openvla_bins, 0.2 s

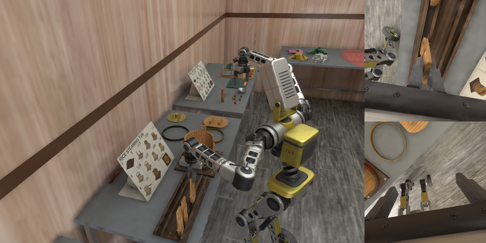R 410 -274 1886, 4 87 50, 76 -35 54, 110. L 49 291 1371, 4 87 49, -94 -14 31, 10. Base. Camera 1117, -4 -87 -50

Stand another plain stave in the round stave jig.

128 128 128 128 128 128 255 136 111 142 128 131 130 0 128 128 128
